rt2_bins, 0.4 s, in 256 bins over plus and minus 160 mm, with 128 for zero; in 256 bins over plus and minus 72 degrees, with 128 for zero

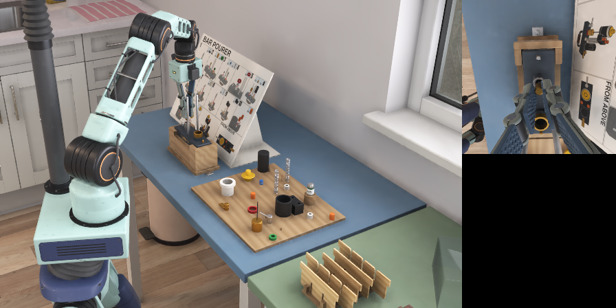R 291 538 157, 0 1 -100, 81 59 1, 11. Base. Camera 188 -1323 1001, 12 87 -48, 99 -13 1

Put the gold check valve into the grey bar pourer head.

0 128 129 121 128 128 128 240 128 128 128
